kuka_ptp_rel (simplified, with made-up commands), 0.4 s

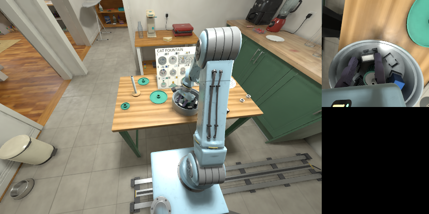R joints 3 32 -9 113 10 66 11, 475 -8 930, -22 36 -91, 86 51 -1, 43. Torso joints 511. Base. Camera 13 176 1490, 60 -7 -80, -12 -99 0

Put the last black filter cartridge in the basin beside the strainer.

PTP_REL {A1 5.34, A2 -4.13, A3 -2.79, A4 -0.64, A5 -4.13, A6 6.21, A7 -2.24}
GRIP(46.9)
